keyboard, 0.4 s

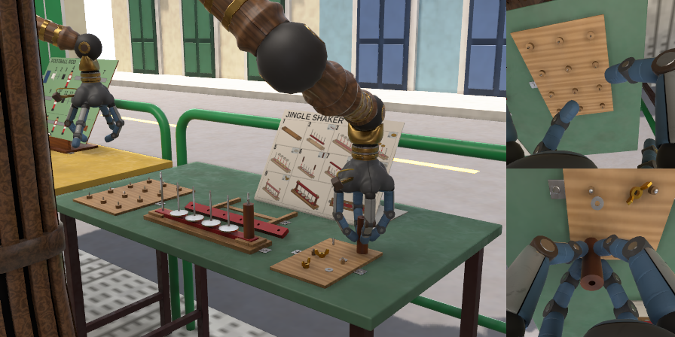R 243 473 1255, 0 100 0, -5 0 100, 20, tips 0 -18 178, 19 0 179, 0 22 179, -20 -1 179. L -493 339 1764, 0 100 0, -99 0 13, 55, tips 0 38 168, 146 0 157, 0 -37 168, -146 0 157. Base. Camera 520, 0 24 97, 100 2 0

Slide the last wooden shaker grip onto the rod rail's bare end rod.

R> a4 r35 w3 x15
